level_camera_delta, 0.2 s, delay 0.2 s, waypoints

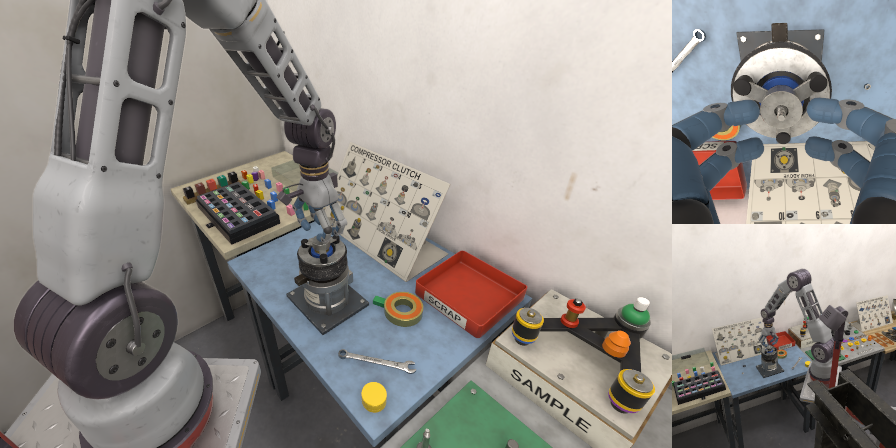R -64 486 681, -1 100 1, -61 -1 79, 36, tips 18 -26 131, 18 26 130, -18 25 130, -18 -26 131. Base. Camera 709, -3 56 83, 100 6 0

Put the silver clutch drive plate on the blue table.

R500526497500500500496t500504500i500498500m500498500r500503500 B500500500
